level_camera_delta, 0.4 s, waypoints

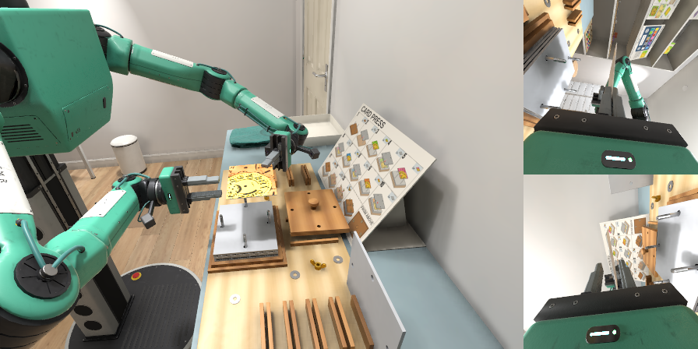R -138 359 555, 100 0 5, 0 100 0, 30. L -13 360 646, -46 0 -89, 0 -100 0, 1. Base. Camera 1360, -4 51 86, 100 7 0

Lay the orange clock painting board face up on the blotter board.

R531500503500500500470 L500500500500500500499 B500500500
